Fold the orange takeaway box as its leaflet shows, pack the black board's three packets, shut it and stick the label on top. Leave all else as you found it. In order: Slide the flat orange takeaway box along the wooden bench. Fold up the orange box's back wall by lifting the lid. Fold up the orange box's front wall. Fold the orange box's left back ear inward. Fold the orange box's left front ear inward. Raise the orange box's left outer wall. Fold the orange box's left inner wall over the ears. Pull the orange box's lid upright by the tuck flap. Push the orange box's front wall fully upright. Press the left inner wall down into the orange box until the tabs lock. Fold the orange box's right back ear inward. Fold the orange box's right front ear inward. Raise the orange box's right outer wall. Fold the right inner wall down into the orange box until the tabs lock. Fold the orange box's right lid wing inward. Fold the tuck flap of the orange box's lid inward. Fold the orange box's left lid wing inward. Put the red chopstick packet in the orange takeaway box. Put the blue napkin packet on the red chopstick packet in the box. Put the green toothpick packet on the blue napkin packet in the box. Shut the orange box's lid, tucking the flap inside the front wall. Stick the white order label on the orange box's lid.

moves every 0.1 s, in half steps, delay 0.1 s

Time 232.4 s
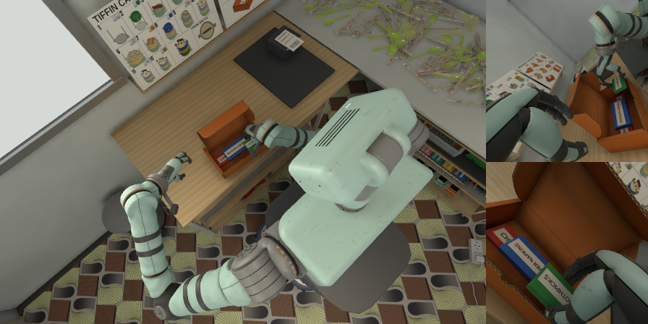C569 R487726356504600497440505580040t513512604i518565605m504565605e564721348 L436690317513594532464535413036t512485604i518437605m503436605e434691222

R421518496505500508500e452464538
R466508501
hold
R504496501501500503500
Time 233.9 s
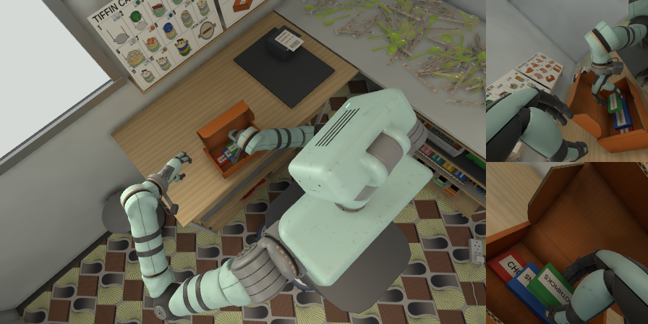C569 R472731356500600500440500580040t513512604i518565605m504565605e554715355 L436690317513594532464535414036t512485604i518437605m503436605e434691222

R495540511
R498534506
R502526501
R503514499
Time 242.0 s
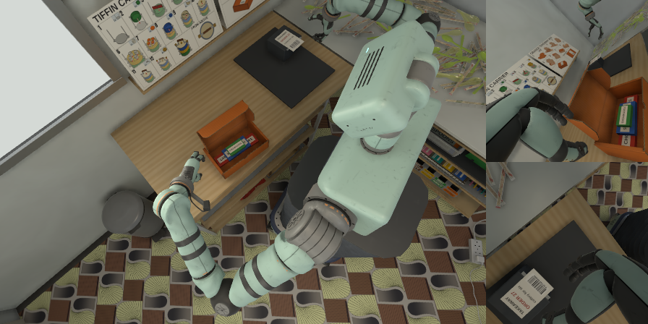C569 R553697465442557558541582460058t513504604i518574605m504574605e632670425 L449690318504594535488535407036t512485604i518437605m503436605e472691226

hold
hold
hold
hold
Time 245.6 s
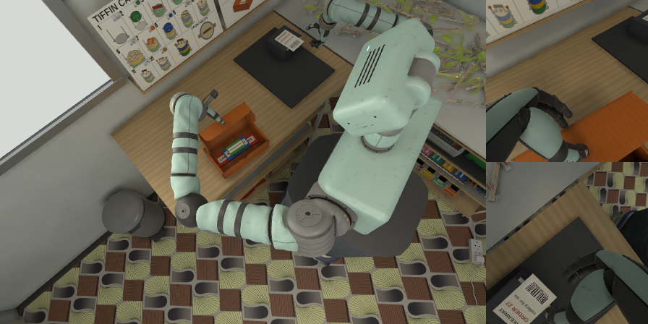C569 R552710467442557558540582459045t513511604i518569605m504569605e631679423 L461698366558581493554456428035t512488604i517434605m504447600e452667279

R493542503e489538488 L509540482515500510500m500496501
R496540502500498500500e487538487 L520528473524500518500t499498500
R499536502 L528518464533500526500t498496500
R498520499 L531516460536500528500m500501500
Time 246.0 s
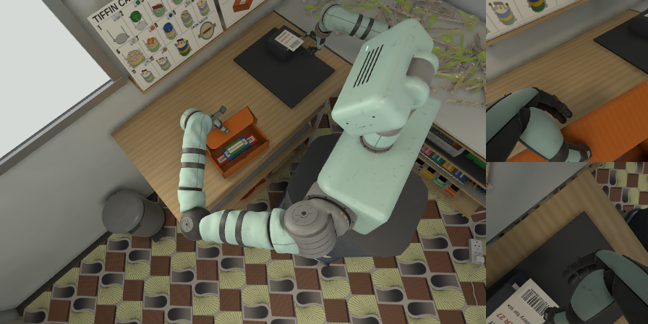C569 R550720469441558557541582459046t513510604i518569605m504569605e628686420 L463708363550586503558469424045t514490604i517434605m503433605e453676269

R499504497 L528520461537502527500t498496500
L526524464537502527500
L525526469536500526500t498497500m500502499
L516516479522500517500t498497500m500503499
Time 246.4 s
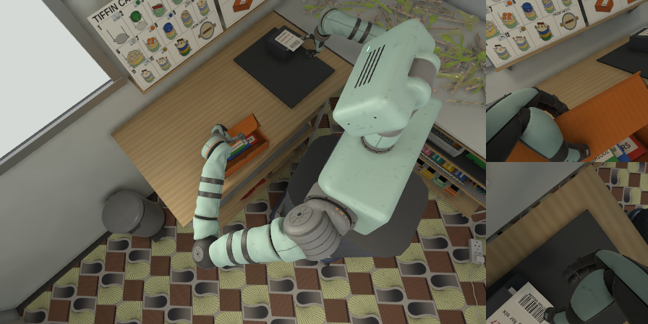C569 R550723469441558557541582460046t513510604i518569605m504569605e628688420 L467712356534591525560500420043t513488604i517434605m503432605e460689251

hold
L501500498m500504500
hold
Lm500504500
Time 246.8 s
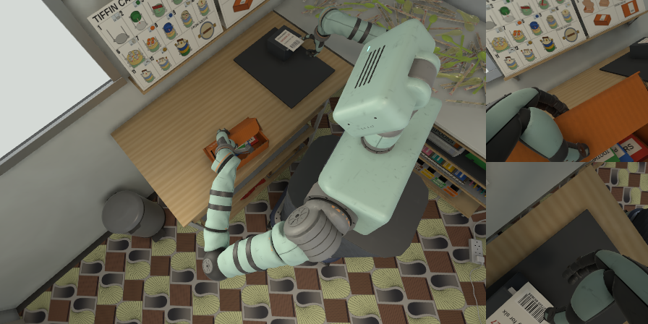C569 R550723469441558557541582460046t513510604i518569605m504569605e628688420 L470715353525589537559516421043t513488605i517433605m503432605e465694246

L502500497502500501500m500505500
L507510490512500508500
L512522482524500518500
L515530477531500522500t498497500
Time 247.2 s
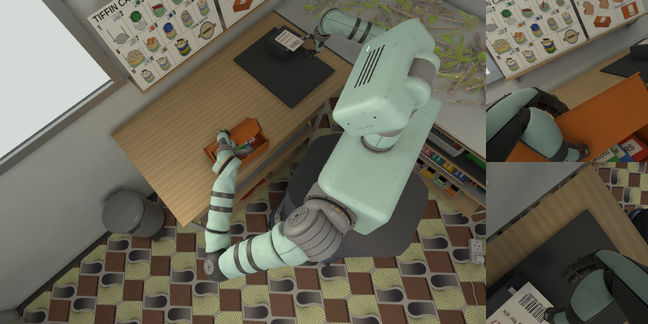C569 R550723469441558557541582460046t513510604i518569605m504569605e628688420 L470715353523589540559521422042t513488605i517433605m503433606e467696244

L515536477532500524500m500504499
L514538478533500526500
L512540482531500525500
L510532485512500510500
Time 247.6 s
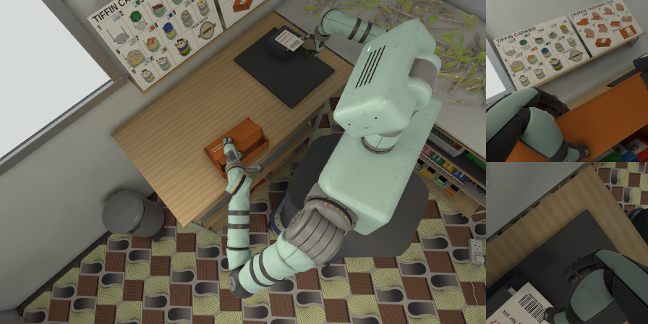C569 R550723469441558557541582460046t513510604i518569605m504569605e628688420 L473722349507579561552549430042t513488605i517433605m503433605e484708232

L509522487490500493500m500504499
L504514491474500481500
L503508492467500474500m500506499
L503508495465500473500m500507499
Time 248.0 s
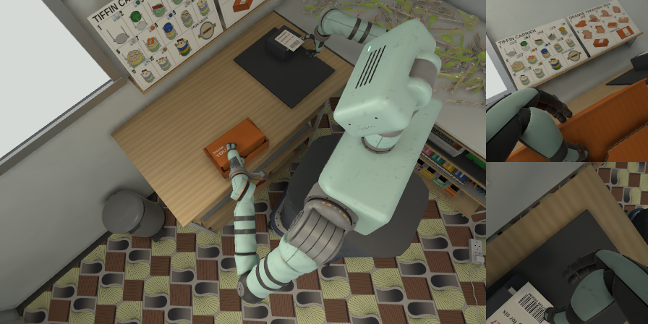C569 R550723469441558557541582460046t513510604i518569605m504569605e628688420 L475728346507579561552550430043t511488605i517434605m504432605e487708230

L503508495465500473500t500496499
L502512497464500474500t501497499
L499514497466500475500
L499508497478500483500t501502500
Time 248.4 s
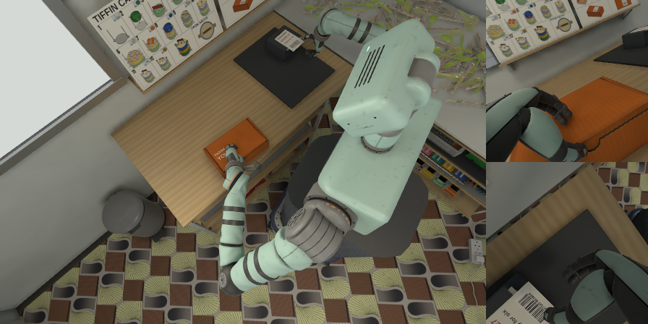C569 R550723469441558557541582460046t513510604i518569605m504569605e628688420 L476731345526590535559514421038t511485604i517434605m504436605e474701237

L501500498m499501500
Lm499500501
hold
R499498497t500502500i500498500m500498500 Lt501501500m499499501
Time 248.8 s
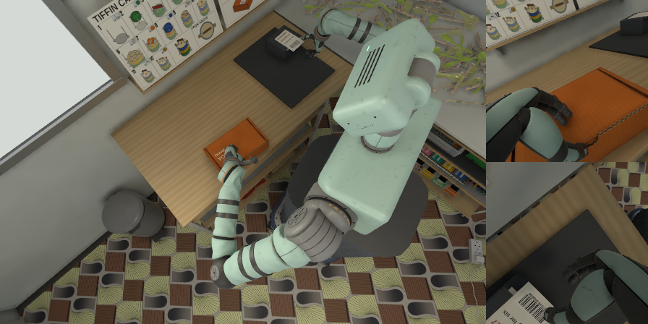C569 R550723469441558557541582460046t513510604i518569605m504569605e628688420 L476732345533591526560502420039t512486604i517434605m504437604e470698240

R490506508t500505500i500495500m500495500 Lm499499501
R478518519i500495500m500495500 Lm499498501
R472522525t500504500i500495500m500495500
R473522523t500504500i500495500m500495500 Lm499497502
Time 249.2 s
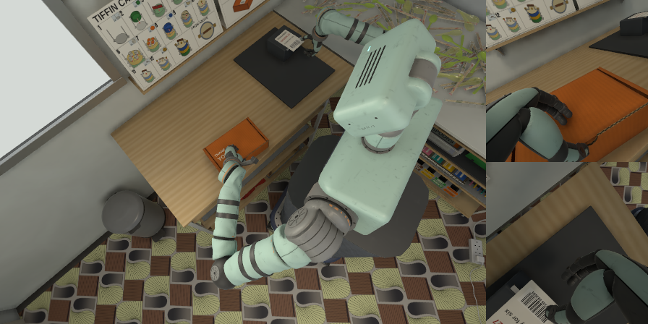C569 R548726471441558557541582459039t513514604i518565605m504565605e625690420 L476732345532591526560502420040t513487604i517434605m503436604e470698240

R479516517i500495500m500495500
R488508511t500503500i500495500m500495500 Lm499496502
R495502504t500503500i500495500m500495500 Lm499495502
Rt500504500i500495500m500495500
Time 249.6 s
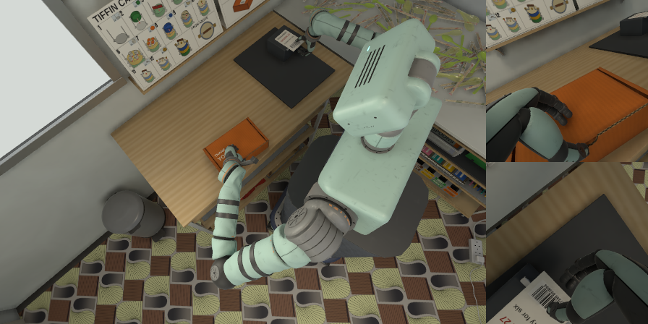C569 R543730475441558557541582459030t513517604i518560605m504560605e619692422 L476732345532591526560502420040t513487604i517434605m503437605e470698240

Ri500495500m500495500 Lm499494502
Rt500504500i500495500m500495500 Lm499494502
Rt500504500i500495500m500495500 Lm499493502
Rt500504500i500495500m500495500
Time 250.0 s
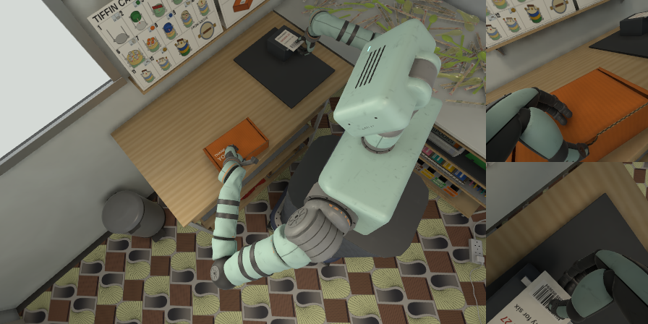C569 R543730476441558557541582460020t513521604i518553605m504553605e618693422 L476732344532591526560502420040t513487604i517434605m503436605e470698240

R498496499t499504500i500494500m500495500 Lm499492501
Rt499504500i500494500m500494500
Rt500504500i500494500m500494500 Lm499492502
Rt500504500i500495499m500495499 Lm499492502
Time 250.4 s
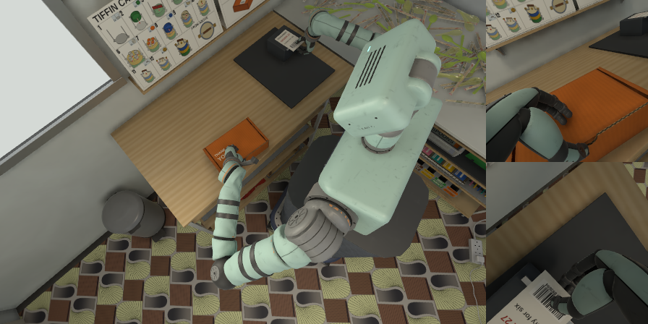C569 R543730476441558557541582460009t513526604i518547606m504547606e618693422 L476732344532591526560502420040t513487604i517434605m503435605e470698240

Rt500504500i500496499 Lm499491502
Rt500504500m500498500
Rt500501500m499500500
Rt500505498i499496498m500499499 Lm499491502
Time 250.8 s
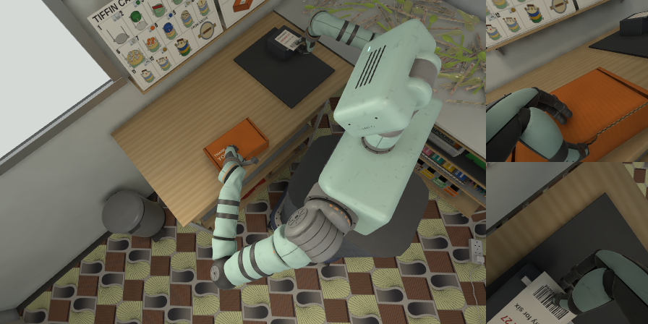C569 R543730476441558557541582460000t513529605i518542605m504542605e618693422 L476732344532591526560502420041t513487604i517434605m503435605e470698240

Rt501510496i499493497m500497498
Rt501513495i499492496m501496498 Lm499491502
Lm499490502
R503496495
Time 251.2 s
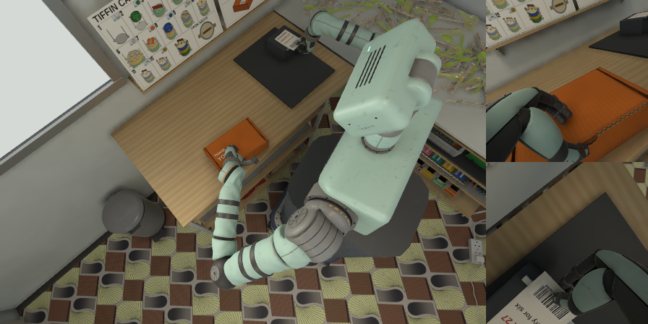C569 R543730476441558557541582460000t513531604i517541605m504541604e618693422 L476732344532591526560502420041t513487604i517434605m503435605e470698240

R510486488
R515476484e519494496
R514466485i499494498 Lm499490502
R508464491 Lm499490502
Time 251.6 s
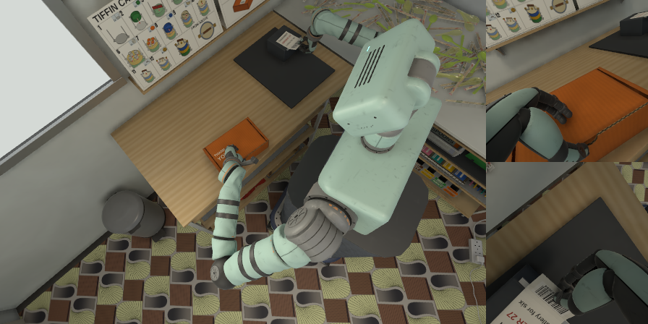C569 R545727474441558557541582460000t513532603i517540604m504541605e621692421 L476732344532591526560502420042t513487604i517434605m503433605e470698240

R502464497 Lm499491502
R498456499
R491428499
R491412485e501448524 Lm499492502
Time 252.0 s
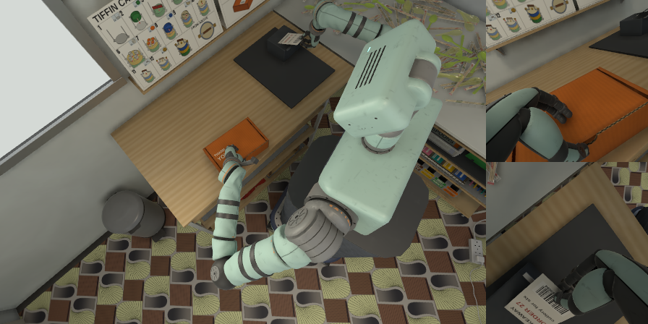C569 R545720473441557557541582460000t512532603i516540605m504541605e622687424 L476732344532591526560502420042t513487604i517434605m503433605e470698240

R504432443
R508462407t502511497i500493497m500496498 L500502500
R488478394498502499500 L500498500
R465486396497504498500e476468522 L500494500m499493502
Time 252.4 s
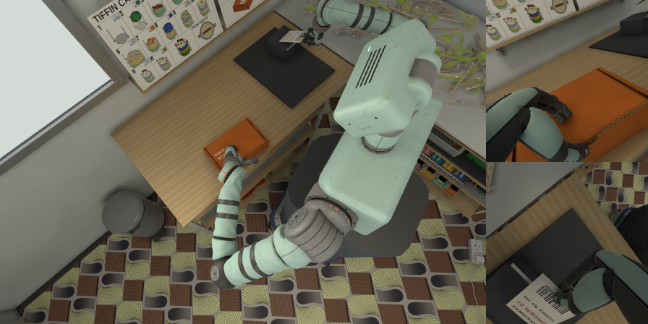C569 R545706462441557557541582460000t512532603i516540605m504541605e627676426 L476731344532591526560502420042t513487604i517434605m503433605e470698240

R449490400495504497500e450472532 L499486502
R443490401495502497500e431474536 L493472500500504500500m500498501
R443488401495502497500e418484535 L475446491499514504500m501504499
R444488399495502497500e399496530 L461436491501526510500m501507498
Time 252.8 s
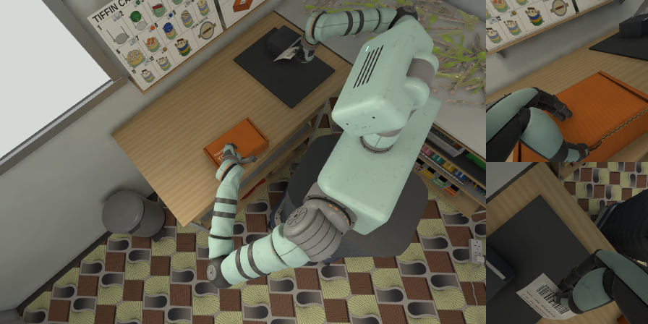C569 R533703437445560558542580457000t512532604i516540605m504541604e617669433 L474727345533591525557502418045t513487604i517434605m503426607e468696240

R441486400494502498500e386502521 L458458506500544514500
R440488399494504498500e376502515 L458484520500556519500m500504499
R440490401495504497500e369500503 L458494528500560522500e474476547
R440488401495502497500e367494492 L460496529499562523500e479488558
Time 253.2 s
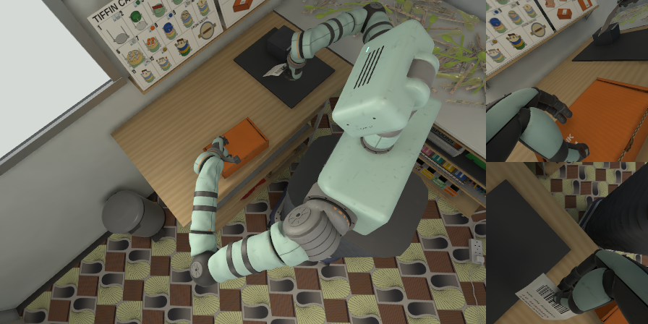C569 R520701416449563558542578453000t512532604i516540605m504541604e593668438 L464720347528595514525507403042t513487604i517434605m504433605e459683243

R441486400496502499500e367488480 L463496528499562523500
R442488398496502499500e370488468 L465498528499562523500
R442488398495502497500e375484457 L464498526499562523500
R442488398495504497500e382482447 L464496526499562523500
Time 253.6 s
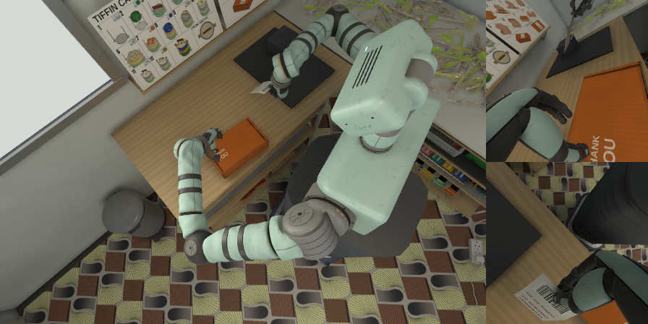C569 R507699394451565558542576450000t512532604i516540605m504541604e564665435 L455720353515599503476506403042t513487604i517434605m503434605e455681257

R442488398494504498500e390486435 L464498526499562523500
R441488400494502498500e400488430 L470498524500554522500
R441488400495502497500e410488422 L484496513500530512500
R443492401495504497500e420494417 L496496502499508504500
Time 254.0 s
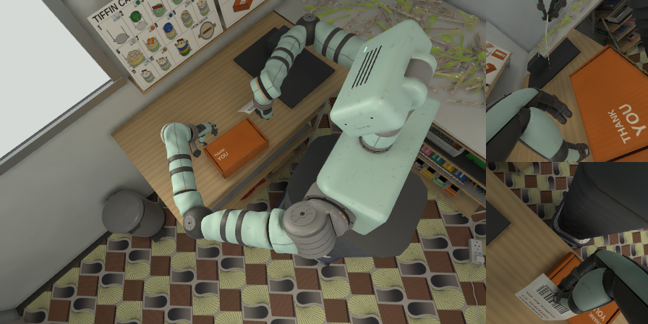C569 R495697376455568558543573447000t512532604i516540605m504541604e539660422 L447721358501600499440500420042t513487604i517434605m503434605e454678273

R441500404496502499500e431506415
R442518424494502498500e451528425
R449554476492500497500e487564458 L503496499
R463572516494500498500e513582484
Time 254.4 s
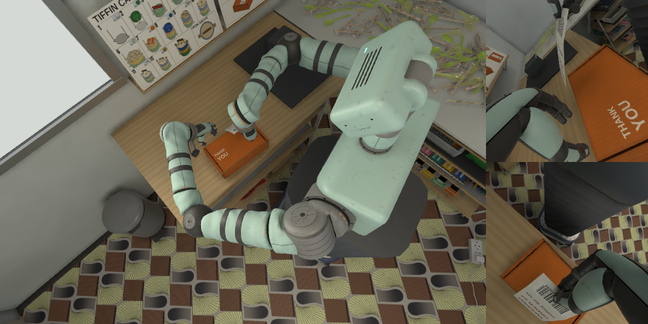C569 R480700356459572557543570443000t512532604i516540605m504541604e524660404 L447720358499600499437499423042t513487604i517434605m503434605e454678274

R484544518e513552494
R498512506
R504500498499498502500
hold
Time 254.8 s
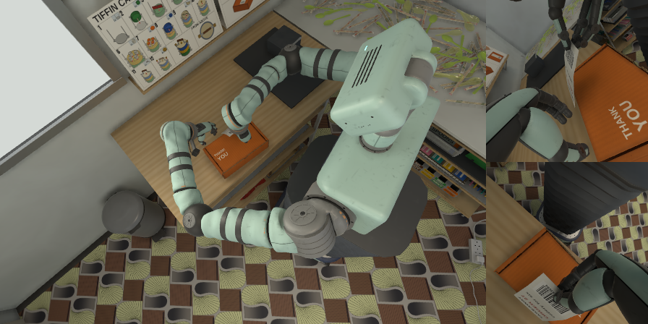C569 R477709359460573555544568442000t512532604i516540605m504541604e526671402 L447720359499600499437499423042t513487604i517434605m503434605e454677274

hold
R502512497498500499500 L512502508t500497501i500503501m500504500
R506526494497498498500 L522506517t500496501i500505501m500505500
R511530490497498498500 L527508517t500496500i500505500m500505500
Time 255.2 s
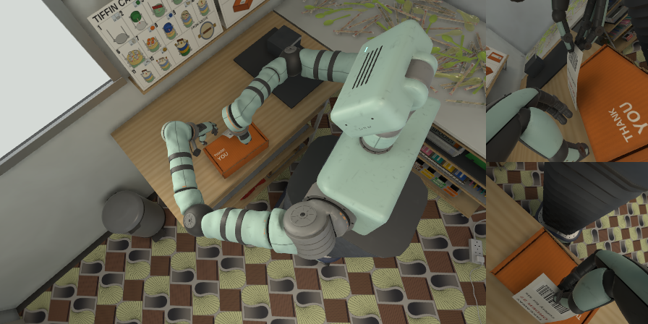C569 R477711358460574554545567441000t512532604i516540605m504541604e526672402 L448721360499600499437499422039t513486605i517435606m503436605e455678275

R515528488497500498500 L528508519t500495500i500505500m500504500
R515526484497500498500 L528508519t500496499i500504499m500502499
R515526484497500498500 L523506515t500489498i500508498m500504499
R514528485 L516502508500498500500t500499500i500502500m500501500
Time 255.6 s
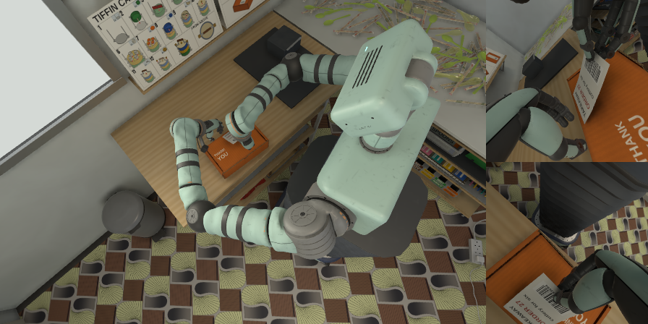C569 R479717356461576552546565440000t512532604i516540605m504541604e527678401 L453723363499600499437499422029t513482605i517440605m503440605e456680277

R514526485 Lt500494499i500504500m500502500
R509514489 L503498499t499504501i501497501m500499501
R504502498 Lm500499500
hold
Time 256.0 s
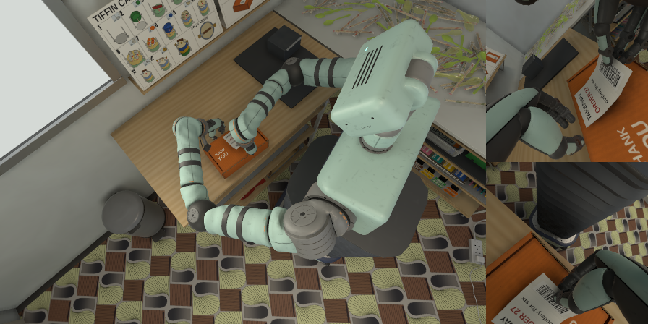C569 R481723353461576552546565439000t512532604i516540605m504541604e528682399 L455724364499600499438499422023t513478604i518443605m503442605e456680278

Lt500502500
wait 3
R503498502 L503496502
hold
hold
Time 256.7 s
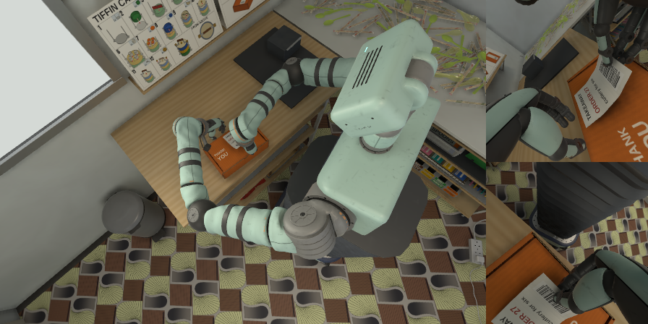C569 R481723353461576552546564439000t512532604i516540605m504541604e529682399 L455724365499600499438499422027t513481604i518441605m503441605e456680278

hold
L535500501
L563506505
R503496499 L565520514
L555532519
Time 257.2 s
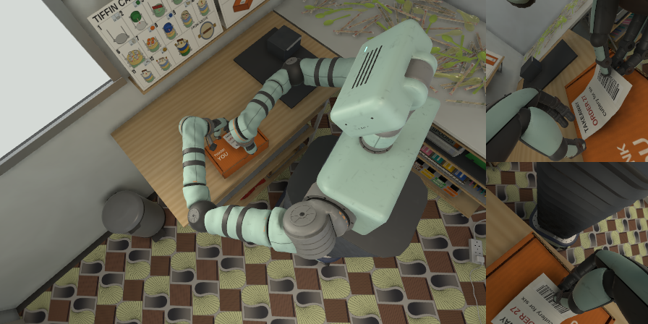C569 R481723353461576552546564439000t512532604i516540605m504541604e529682400 L462725365499600499438499422027t513481604i518441605m503441605e457682277

L532526514
L511516505
L503512499
L501508498
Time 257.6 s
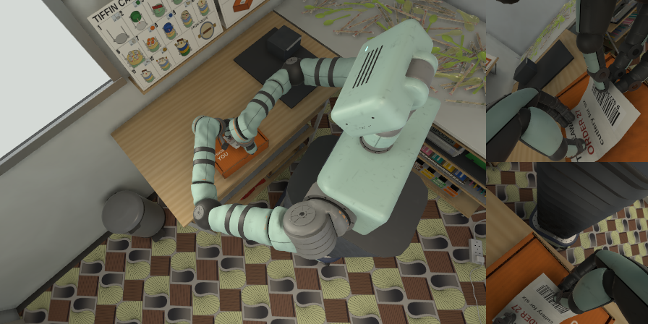C569 R481723353461576552546564439000t512532604i516540605m504541604e529682399 L469731368499600499438499422027t513481604i518441605m503441605e459686280

L501506498
L501506498i499499500
hold
Lt500499500
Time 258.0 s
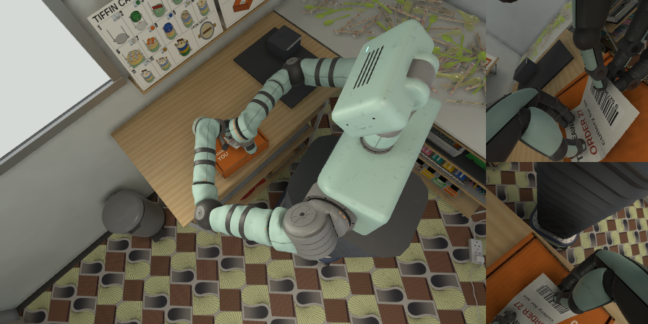C569 R481723353461576552546565439000t512532604i516540605m504541605e529682399 L469732368499600499438499422027t512481604i518442605m503441605e459686280

Rt502508497i500494498 Lm500499501
Rt501503499i500498499m500499499 Li500498500
Rt500499500i500501500m500501500 Li500498501
Rt500499500i500504501m500502500
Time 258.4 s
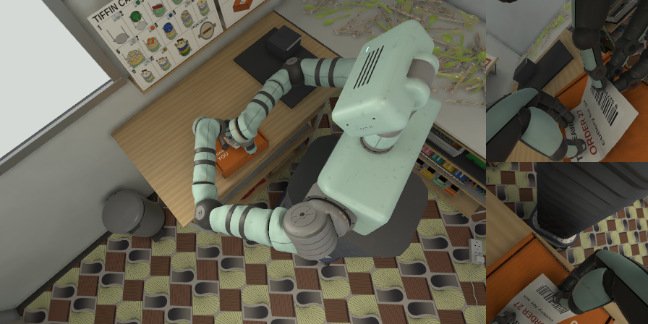C569 R481723353461576552546564439000t512531604i516540605m504541604e529682399 L469732368499600499438499422027t512481604i518442605m503441605e459686280

Rt500499499i500504500m500503500 Lt501499500i500498501
Rt500499499i500507501m500503500 Li500497501m500499502
Rt500495500i499510500m500508500
Rt500489501i500519500m500513501
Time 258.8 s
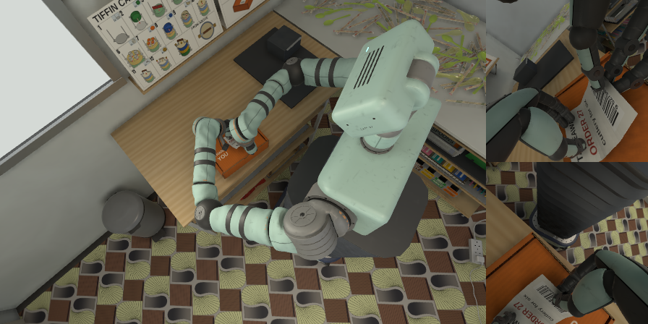C569 R481723353461576552546564439001t512529604i516541605m504544604e529682399 L469732368500600500438499422026t513480604i517442605m503442605e459686280

Rt500486501i501524498m500514501 Lm500498501
Rt500491500i502523495m499513500 Li500496500
Ri502510499m499509500
Ri501499501m499507499 Lm500497501
